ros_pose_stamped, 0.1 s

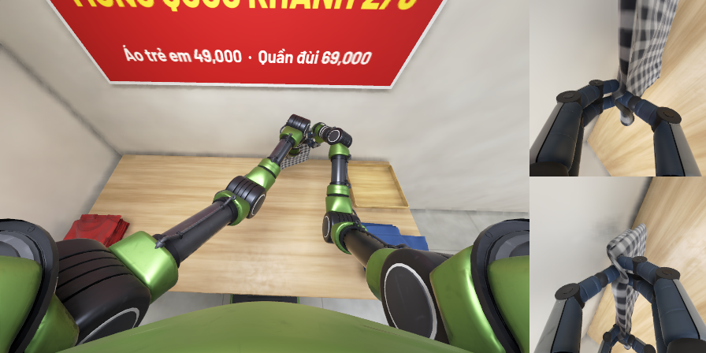R 760 -236 1060, 44 15 -89, -80 -39 -46, 0, tips 0 -5 141, 12 7 144, -12 7 144. L 707 -99 1056, 59 22 -78, -73 -26 -63, 0, tips 0 6 141, 12 -7 144, -12 -6 143. Base. Head 0 57. Camera 105 -2 1739, 54 0 -84, 0 -100 0
right_pose: {position: {x: 0.7596, y: -0.2365, z: 1.0599}, orientation: {x: -0.819, y: 0.521, z: -0.148, w: 0.186}}
right_gripper: {position: 0.0000}
right_thumb: {thumb_x: 0.0000, thumb_y: -0.0052, thumb_z: 0.1407}
right_index: {index_x: 0.0115, index_y: 0.0073, index_z: 0.1437}
right_middle: {middle_x: -0.0115, middle_y: 0.0070, middle_z: 0.1439}
left_pose: {position: {x: 0.7072, y: -0.0986, z: 1.0563}, orientation: {x: -0.772, y: 0.541, z: -0.190, w: 0.274}}
left_gripper: {position: 0.0000}
left_thumb: {thumb_x: 0.0000, thumb_y: 0.0058, thumb_z: 0.1406}
left_index: {index_x: 0.0115, index_y: -0.0065, index_z: 0.1438}
left_middle: {middle_x: -0.0115, middle_y: -0.0064, middle_z: 0.1434}
base: {forward: 0.0000, left: 0.0000, turn_left: 0.000}
head: {pan: 0.000, tilt: 1.001}

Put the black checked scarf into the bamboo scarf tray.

right_pose: {position: {x: 0.7625, y: -0.2521, z: 1.0650}, orientation: {x: -0.780, y: 0.565, z: -0.181, w: 0.196}}
right_thumb: {thumb_x: 0.0000, thumb_y: 0.0141, thumb_z: 0.1290}
right_index: {index_x: 0.0115, index_y: -0.0104, index_z: 0.1348}
right_middle: {middle_x: -0.0115, middle_y: -0.0099, middle_z: 0.1354}
left_pose: {position: {x: 0.7285, y: -0.1077, z: 1.0607}, orientation: {x: -0.722, y: 0.584, z: -0.233, w: 0.288}}
left_thumb: {thumb_x: 0.0000, thumb_y: -0.0131, thumb_z: 0.1292}
left_index: {index_x: 0.0115, index_y: 0.0104, index_z: 0.1348}
left_middle: {middle_x: -0.0115, middle_y: 0.0093, middle_z: 0.1352}
base: {forward: 0.0001, left: 0.0000, turn_left: 0.000}
